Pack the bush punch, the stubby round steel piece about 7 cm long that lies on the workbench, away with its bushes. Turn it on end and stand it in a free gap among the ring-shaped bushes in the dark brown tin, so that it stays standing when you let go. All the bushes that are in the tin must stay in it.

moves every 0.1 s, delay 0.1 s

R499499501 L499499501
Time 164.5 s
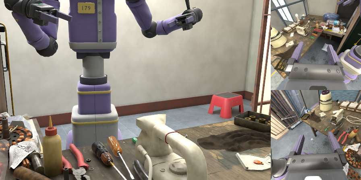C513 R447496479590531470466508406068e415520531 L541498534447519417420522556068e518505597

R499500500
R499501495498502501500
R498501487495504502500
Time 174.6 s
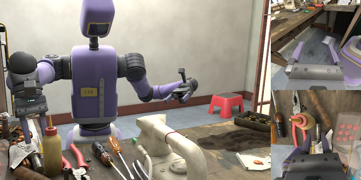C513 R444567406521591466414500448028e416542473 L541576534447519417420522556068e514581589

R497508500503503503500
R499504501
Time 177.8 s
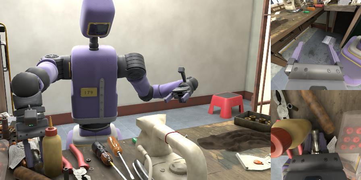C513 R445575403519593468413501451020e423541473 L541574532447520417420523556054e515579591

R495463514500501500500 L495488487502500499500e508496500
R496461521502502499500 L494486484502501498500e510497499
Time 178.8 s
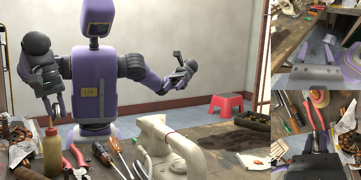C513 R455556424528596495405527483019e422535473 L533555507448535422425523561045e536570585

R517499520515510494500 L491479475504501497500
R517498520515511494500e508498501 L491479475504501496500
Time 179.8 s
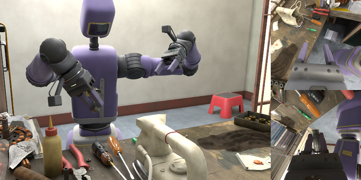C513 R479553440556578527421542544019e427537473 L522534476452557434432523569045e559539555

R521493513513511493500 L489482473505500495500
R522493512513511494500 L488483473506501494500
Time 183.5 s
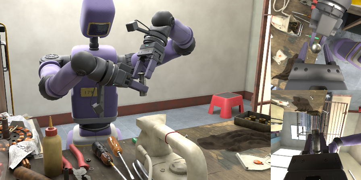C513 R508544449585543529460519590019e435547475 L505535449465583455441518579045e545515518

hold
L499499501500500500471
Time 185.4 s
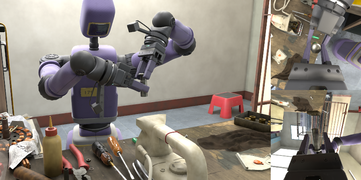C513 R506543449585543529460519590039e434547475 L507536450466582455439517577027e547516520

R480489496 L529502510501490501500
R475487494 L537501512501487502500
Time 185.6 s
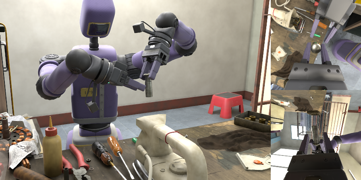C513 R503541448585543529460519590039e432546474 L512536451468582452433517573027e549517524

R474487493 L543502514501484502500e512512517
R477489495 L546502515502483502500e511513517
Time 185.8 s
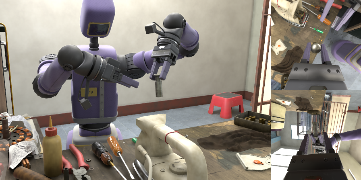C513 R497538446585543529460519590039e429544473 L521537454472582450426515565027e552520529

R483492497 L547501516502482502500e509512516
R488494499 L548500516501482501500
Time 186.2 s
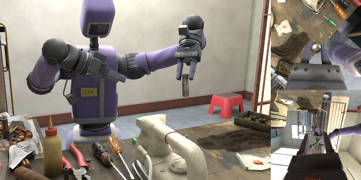C513 R491535444585543529460519590039e426542473 L543538460484582446411511544027e556525537

R498500502 L548500516502482502500
R498500502 L548499516501482502500
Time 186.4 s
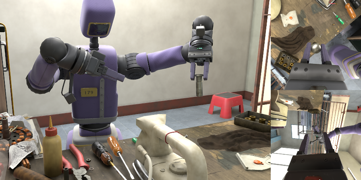C513 R491535443585543529460519590039e426542473 L554538463489583445405508531027e557526540

L547501517501482501500
L547503517502482501500
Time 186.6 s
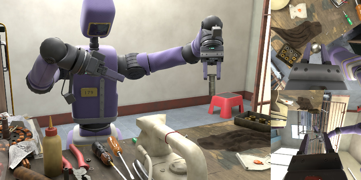C513 R491535443585543529460519590039e426542473 L565539466495583445402506518027e557527542

L546505516502482502500
L545507515501482502500
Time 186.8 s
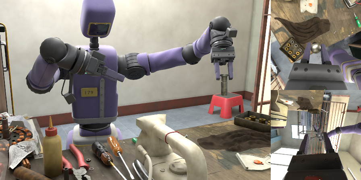C513 R491535443585543529460519590039e426542473 L575540470501584446400504505027e558527542

L543510515501482501500
L541514515501482501500
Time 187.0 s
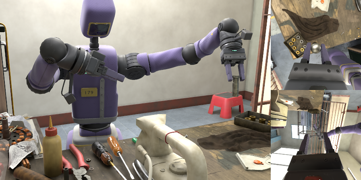C513 R491535443585543529460519590039e426542473 L585542473506585447400502492027e558528542

L537520514501483502500
L532526513502483502500
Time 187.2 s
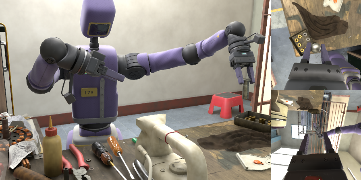C513 R491535443585543529460519590039e426542473 L596548476513585450403500476027e558528541

L524527510502485501500
L514526506501489500500
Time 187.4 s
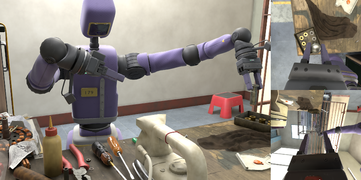C513 R491535443585543529460519590039e426542473 L601552478516586452406500467027e558530541

L506522504500493500500
L501514503500496500500
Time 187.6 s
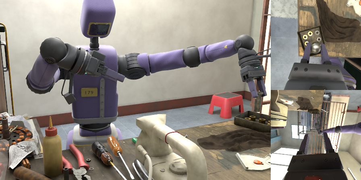C513 R491535443585543529460519590039e426542473 L604558478520587454408500460027e558532542

L499507502500498500500
L498503502
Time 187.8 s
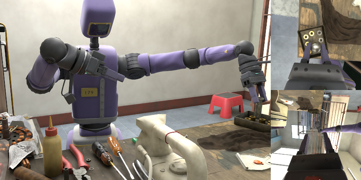C513 R491535443585543529460519590039e426542473 L605561479521587455409500458027e559532543

hold
hold
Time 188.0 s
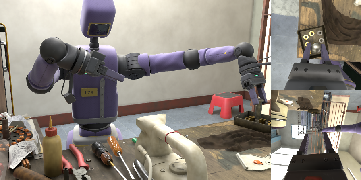C513 R491535443585543529460519590039e426542473 L605562479521587455409500458027e559533543

hold
L497502501
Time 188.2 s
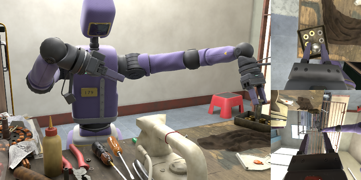C513 R491535443585543529460519590039e426542473 L605562479521587455409499458027e559533543

L497505502
L498507502501500500500
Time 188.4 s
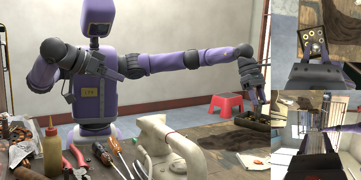C513 R491535443585543529460519590039e426542473 L605564479521587455409499458027e559533543

L498507502
L497505501
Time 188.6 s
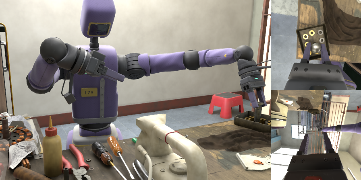C513 R491535443585543529460519590039e426542473 L605566479521587456409500458027e559534543

L497504501
L498502502
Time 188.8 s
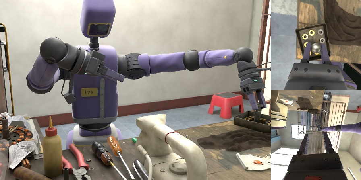C513 R491535443585543529460519590039e426542473 L605567479521587456409500458027e559534543

L498501502
hold
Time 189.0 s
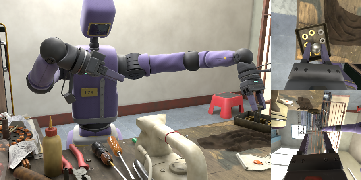C513 R491535443585543529460519590039e426542473 L605568479521587455409500458027e559534544

L497500502
hold
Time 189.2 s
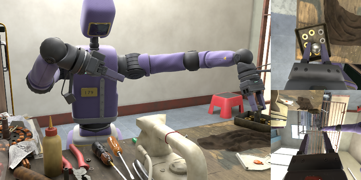C513 R491535443585543529460519590039e426542473 L604568479521587455409500458027e559534544

hold
L499500501
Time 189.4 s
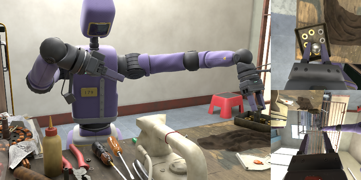C513 R491535443585543529460519590039e426542473 L604568479521587455409500458027e559535544

hold
hold
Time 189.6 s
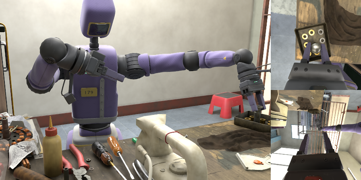C513 R491535443585543529460519590039e426542473 L605568479521587455409500458027e559534544

L498500501500500499525
hold
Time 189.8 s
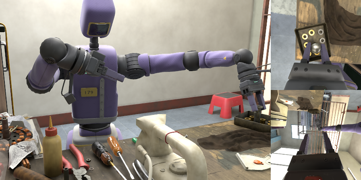C513 R491535443585543529460519590039e427542473 L605568479521587455409500458032e559535544

L498499502500500500500
L498498502
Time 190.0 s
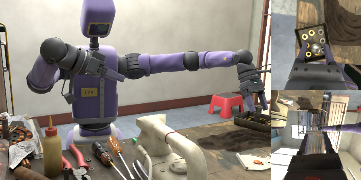C513 R491535443585543529460519590039e426542473 L605568479521587455409500458052e559535544

hold
L497495502
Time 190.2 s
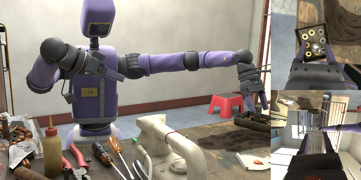C513 R491535443585543529460519590039e426542473 L605568479521587455409500458052e559535544

L497490504
L496484505
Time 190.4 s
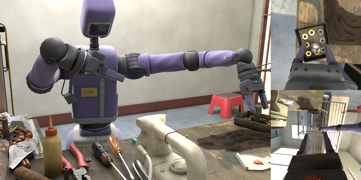C513 R491535443585543529460519590039e426542473 L604565480521587455409500458052e559534544

L495478506
L494471508
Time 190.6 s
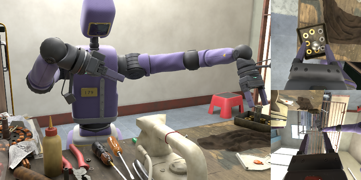C513 R491535443585543529460519590039e426542473 L604561480521587455409500458052e559533545

L494467509
L495470508
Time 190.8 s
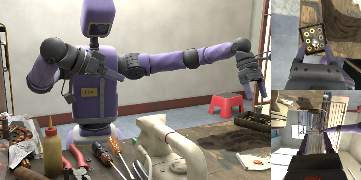C513 R491535443585543529460519590039e426542473 L603553483521587455409500458052e559531545

L495475507
L496482505
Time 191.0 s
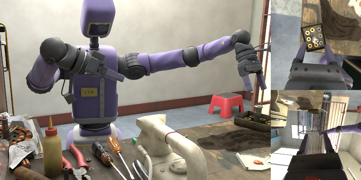C513 R491535443585543529460519590039e426542473 L602549483521587455409500458052e558529545

L497489503
L498494502
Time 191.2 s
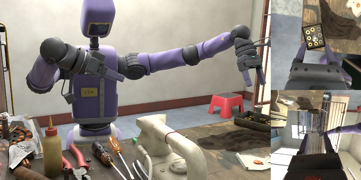C513 R491535443585543529460519590039e426542473 L602546484521587455409500458052e558528544

L498498502
hold
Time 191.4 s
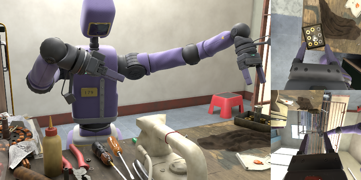C513 R491535443585543529460519590039e426542473 L602546484521587455409500458052e558528544

hold
hold
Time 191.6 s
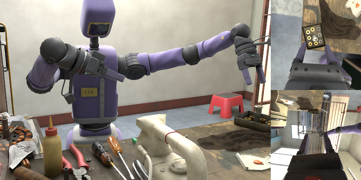C513 R491535443585543529460519590039e426542473 L602546484521587455409500458052e558528544

hold
hold
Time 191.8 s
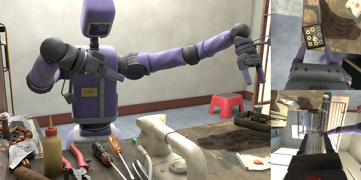C513 R491535443585543529460519590039e426542473 L602546484521587455409500458052e558528544

hold
hold
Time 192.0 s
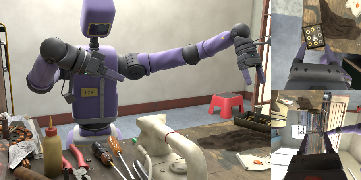C513 R491535443585543529460519590039e426542473 L602546484521587455409500458052e558528544

done
